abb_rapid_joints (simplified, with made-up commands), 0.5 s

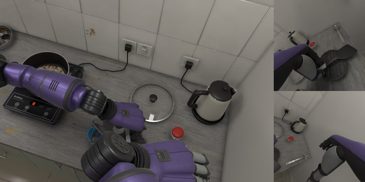R joints 133 -1 -102 96 -89 93 -84, 640 81 403, 5 -22 -97, 99 -14 8, 168, tips 26 -19 216, 37 182 218, 7 183 219, -22 184 213, -49 181 180. L joints 50 66 -55 123 56 -63 32, 672 375 44, 0 0 -100, -92 39 0, 17, tips 26 -57 218, 37 -100 219, 7 -100 218, -22 -98 213, -49 -99 191. Torso joints 527. Camera 424 -6 1214, 29 43 -85, 88 -46 7
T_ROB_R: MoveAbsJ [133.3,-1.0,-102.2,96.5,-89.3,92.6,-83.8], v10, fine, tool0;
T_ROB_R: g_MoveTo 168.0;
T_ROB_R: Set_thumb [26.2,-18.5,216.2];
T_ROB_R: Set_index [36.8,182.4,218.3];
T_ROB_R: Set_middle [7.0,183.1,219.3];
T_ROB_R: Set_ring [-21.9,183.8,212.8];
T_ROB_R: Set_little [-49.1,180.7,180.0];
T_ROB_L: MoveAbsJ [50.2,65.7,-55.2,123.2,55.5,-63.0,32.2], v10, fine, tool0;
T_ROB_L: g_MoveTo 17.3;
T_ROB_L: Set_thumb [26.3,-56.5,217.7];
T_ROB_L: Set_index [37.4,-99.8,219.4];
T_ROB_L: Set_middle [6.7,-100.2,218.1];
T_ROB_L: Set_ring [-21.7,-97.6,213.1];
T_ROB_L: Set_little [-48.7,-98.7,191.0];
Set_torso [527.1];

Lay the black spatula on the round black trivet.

T_ROB_R: Set_thumb [26.1,-18.5,216.2];
T_ROB_R: Set_index [36.9,182.3,218.3];
T_ROB_R: Set_middle [6.9,183.1,219.3];
T_ROB_L: MoveAbsJ [50.1,65.8,-55.2,123.2,55.4,-62.9,32.3], v10, fine, tool0;
T_ROB_L: g_MoveTo 22.2;
T_ROB_L: Set_thumb [26.2,-53.3,218.1];
T_ROB_L: Set_index [37.0,-102.9,220.0];
T_ROB_L: Set_middle [6.6,-103.2,218.4];
T_ROB_L: Set_ring [-21.8,-99.6,213.0];
T_ROB_L: Set_little [-48.7,-101.7,191.0];
